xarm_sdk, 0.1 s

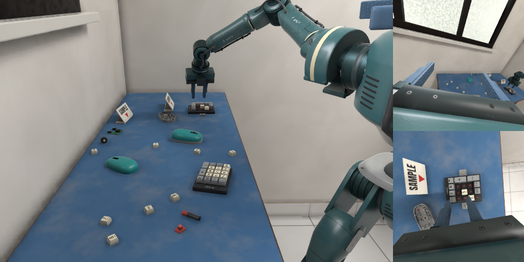R 141 -770 85, -15 -35 -92, -92 38 0, 35. L 428 96 431, 62 -78 -7, -78 -62 3, 110. Base. Camera 782 312 444, -46 -80 -38, -86 51 0
right.set_servo_cartesian([140.7, -770.4, 84.5, 179.8, -22.5, -112.5])
right.set_gripper_position(272)
left.set_servo_cartesian([427.5, 96.5, 431.5, 153.9, -85.6, -25.4])
left.set_gripper_position(850)
base.move(0.0, 0.0, 0.0)

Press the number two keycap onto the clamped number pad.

right.set_servo_cartesian([191.2, -733.8, 97.6, 179.7, -22.8, -99.4])
right.set_gripper_position(292)
left.set_servo_cartesian([427.9, 96.3, 431.3, 153.8, -85.6, -25.4])
